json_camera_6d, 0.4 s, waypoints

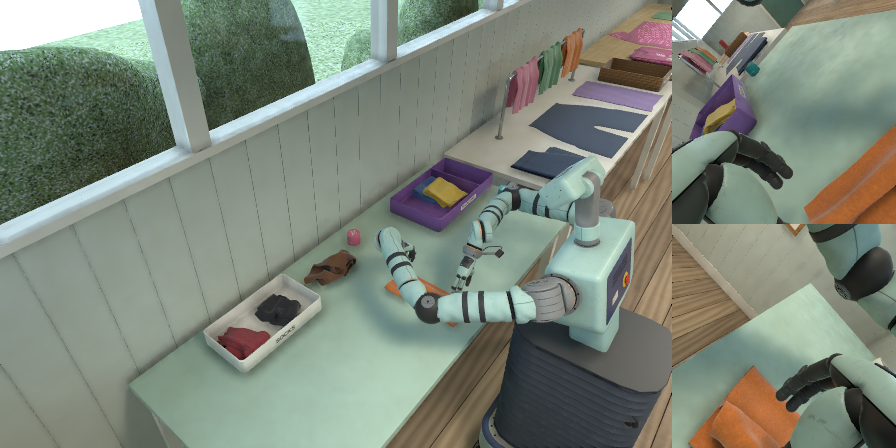R 427 217 1670, 1 83 56, -67 42 -61, 49, tips 13 9 105, 18 70 106, 3 70 106. L 254 143 1785, 8 78 63, -64 52 -57, 46, tips 13 -10 105, 18 -68 106, 4 -69 105. Base. Camera 1267, -5 -80 -59
{"right": {"position": [0.427, 0.217, 1.670], "rotation": [0.742, 0.368, -0.560, -0.670, 0.425, -0.608], "gripper": 0.049, "thumb": [0.013, 0.009, 0.105], "index": [0.018, 0.070, 0.106], "middle": [0.003, 0.070, 0.106]}, "left": {"position": [0.254, 0.143, 1.785], "rotation": [0.767, 0.354, -0.536, -0.637, 0.522, -0.567], "gripper": 0.046, "thumb": [0.013, -0.010, 0.105], "index": [0.018, -0.068, 0.106], "middle": [0.004, -0.069, 0.105]}, "base": [0.000, 0.000, 0.000]}

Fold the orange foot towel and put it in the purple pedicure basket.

{"right": {"position": [0.423, 0.236, 1.678], "rotation": [0.743, 0.367, -0.560, -0.669, 0.427, -0.608], "gripper": 0.038, "thumb": [0.013, 0.015, 0.104], "index": [0.018, 0.066, 0.105], "middle": [0.003, 0.066, 0.105]}, "left": {"position": [0.255, 0.159, 1.797], "rotation": [0.767, 0.356, -0.534, -0.636, 0.534, -0.557], "gripper": 0.041, "thumb": [0.013, -0.013, 0.104], "index": [0.018, -0.067, 0.105], "middle": [0.004, -0.068, 0.105]}, "base": [0.000, 0.000, 0.000]}
